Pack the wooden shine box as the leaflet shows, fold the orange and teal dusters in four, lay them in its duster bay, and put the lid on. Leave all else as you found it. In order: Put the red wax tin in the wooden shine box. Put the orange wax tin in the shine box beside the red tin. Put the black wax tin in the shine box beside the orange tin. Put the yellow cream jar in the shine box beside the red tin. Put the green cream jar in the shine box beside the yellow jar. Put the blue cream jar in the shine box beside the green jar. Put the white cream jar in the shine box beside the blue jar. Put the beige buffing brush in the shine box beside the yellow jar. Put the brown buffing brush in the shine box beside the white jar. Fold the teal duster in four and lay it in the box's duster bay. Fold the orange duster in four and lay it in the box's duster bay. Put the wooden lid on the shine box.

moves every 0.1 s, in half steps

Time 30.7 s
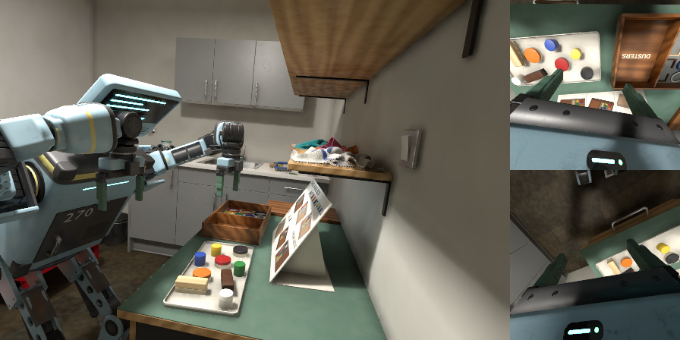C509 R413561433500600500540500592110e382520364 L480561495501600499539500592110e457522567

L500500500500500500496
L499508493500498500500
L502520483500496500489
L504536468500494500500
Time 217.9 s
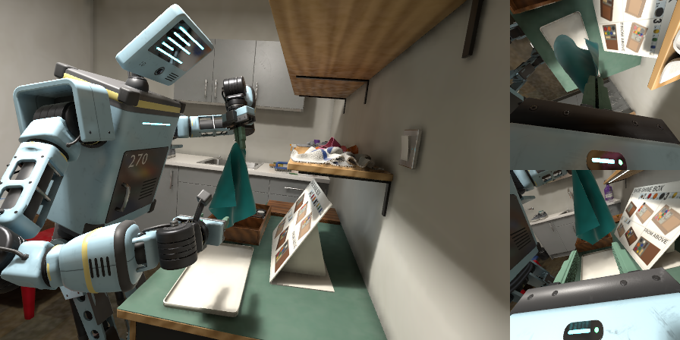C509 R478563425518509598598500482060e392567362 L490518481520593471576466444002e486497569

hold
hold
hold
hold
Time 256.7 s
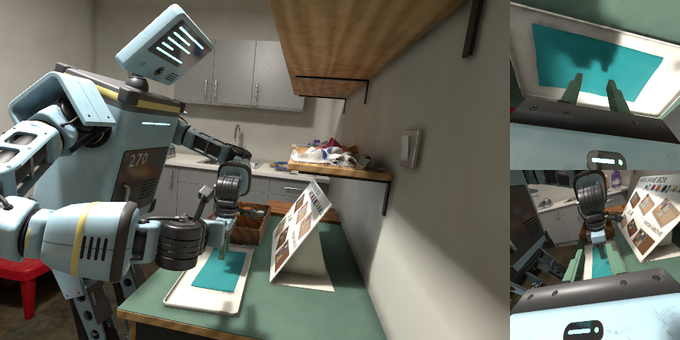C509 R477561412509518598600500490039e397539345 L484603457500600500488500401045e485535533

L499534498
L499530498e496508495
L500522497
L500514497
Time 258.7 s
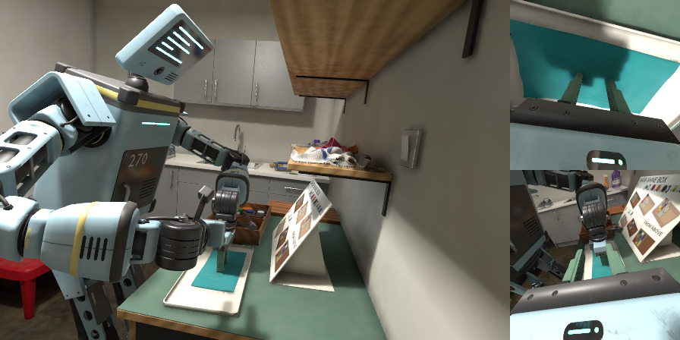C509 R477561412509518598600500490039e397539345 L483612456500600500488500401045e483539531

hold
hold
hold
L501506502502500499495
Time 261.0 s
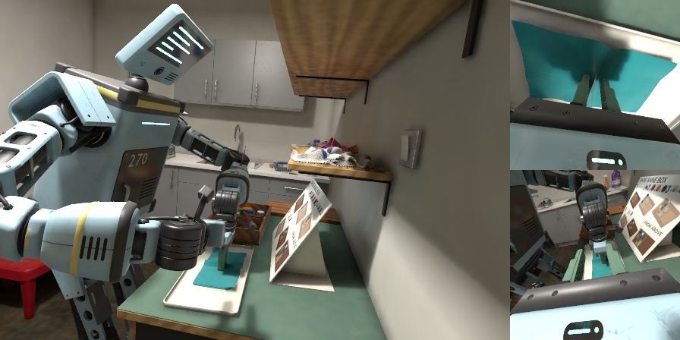C509 R477561412509518598600500490039e397539345 L484612456500600500488500401022e483539531

L500506503500500500496
hold
hold
hold
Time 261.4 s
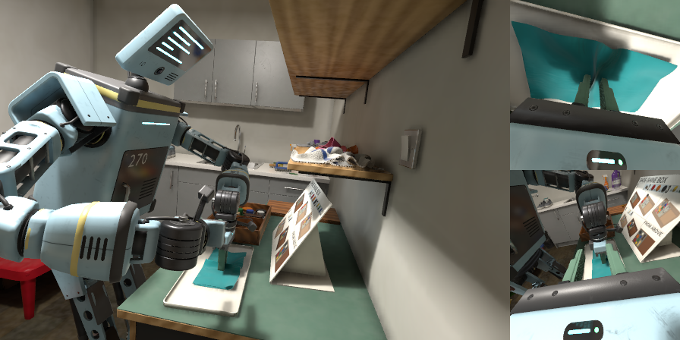C509 R477561412509518598600500490039e397539345 L484612456500600499488499401018e483539531

L500506503502498499495
hold
L501506502501500502500
hold
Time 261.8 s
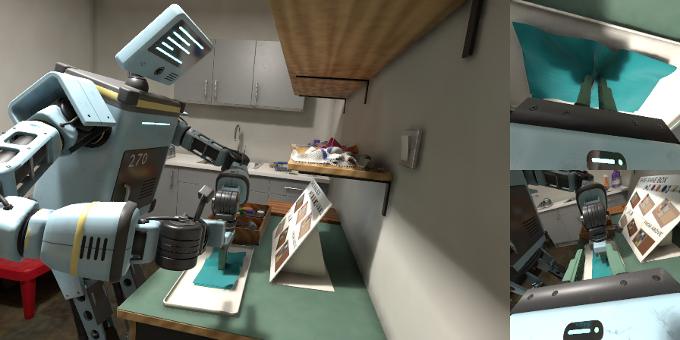C509 R477561412509518598600500490039e397539345 L484612456500600500488500401014e483539531

L501506502500500500493
L500506503500500500493
hold
L500506500500500500495
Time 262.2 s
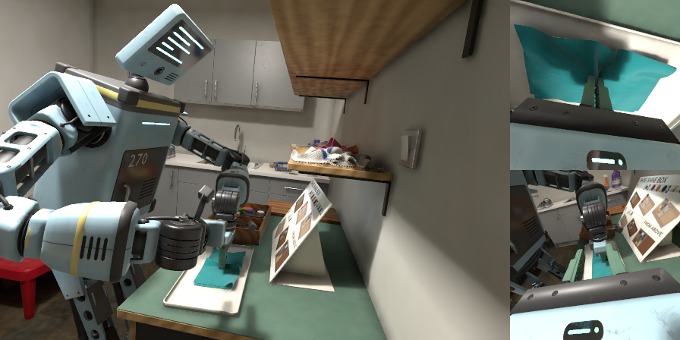C509 R477561412509518598600500490039e397539345 L484612456500600500488500401002e483539531

hold
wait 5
L500500500
L500494500
L500486500
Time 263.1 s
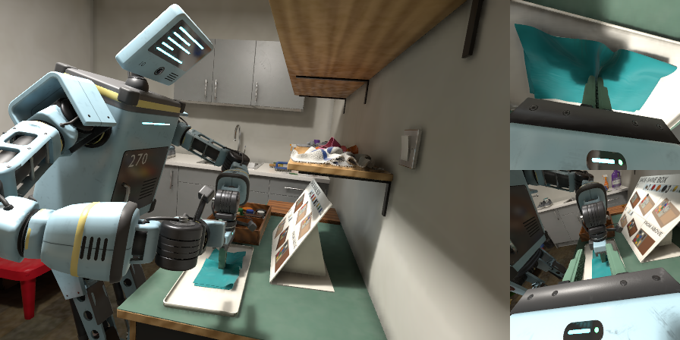C509 R477561412509518598600500490039e397539345 L483612456500600500488500401002e483539532

L500478500
L500476500
L500476500
L500478500
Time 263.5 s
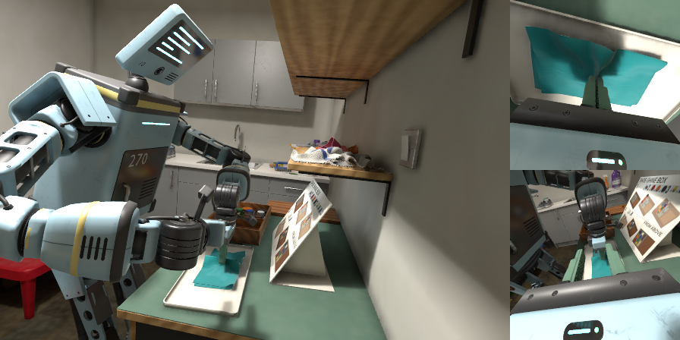C509 R477561412509518598600500490039e397539345 L483607456500600499488499401002e484537532

L500482500
L500488500
L501492502
L501496502
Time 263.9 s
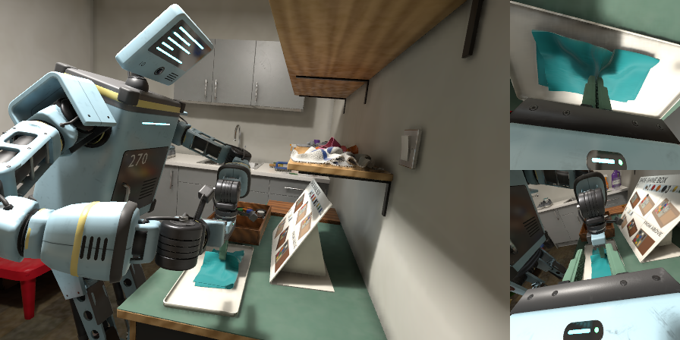C509 R477561412509518598600500490039e397539345 L484604456500600499488499401002e484535532

hold
hold
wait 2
L500506500
L500510500
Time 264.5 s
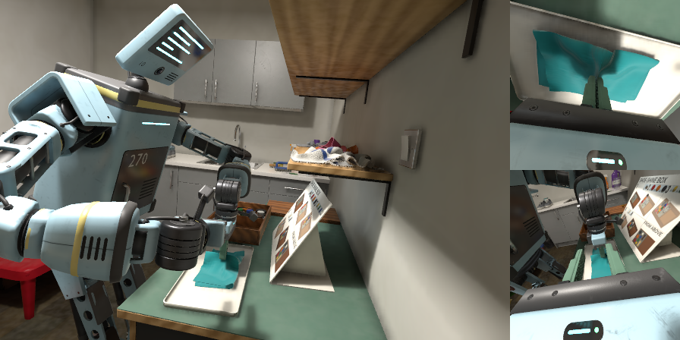C509 R477561412509518598600500490039e397539345 L484604456500600500488500401002e484535532

L498516501
L499522498
L499524498
L500522500
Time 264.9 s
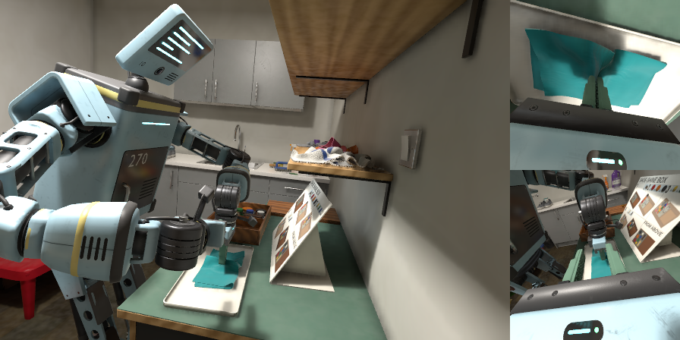C509 R477561412509518598600500490039e397539345 L484609456500600500488500401002e484538532

L500522500
L500520500
L500514500
L500508500
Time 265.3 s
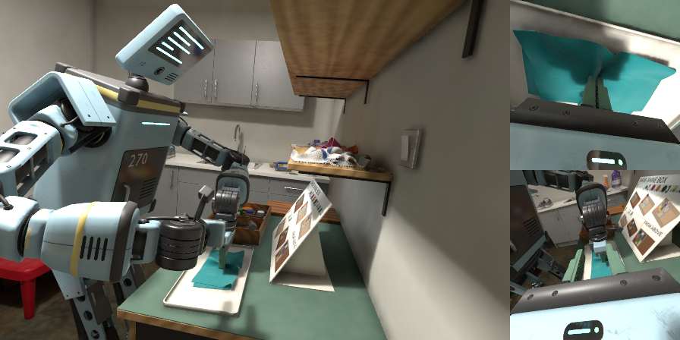C509 R477561412509518598600500490039e397539345 L484612456500600499488499401002e483540532

L500504500
L500504500
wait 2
L500504500500500500510
L500504500500500500507
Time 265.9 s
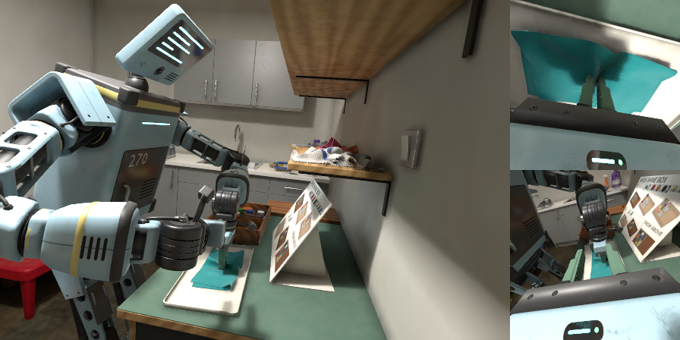C509 R477561412509518598600500490039e397539345 L484612456500600499488499401012e483540532

hold
hold
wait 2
L498504501501500502506
hold
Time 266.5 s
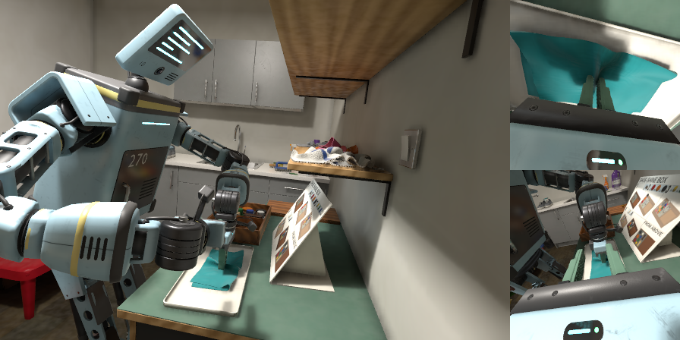C509 R477561412509518598600500490039e397539345 L483612456500600500488500401014e483540531

hold
hold
L501504502500500500506
hold
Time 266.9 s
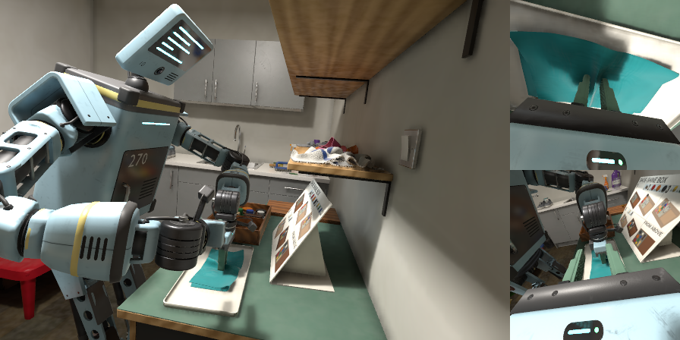C509 R477561412509518598600500490039e397539345 L484612456500600500488500401020e483540531

hold
hold
L500504500502498499506
hold
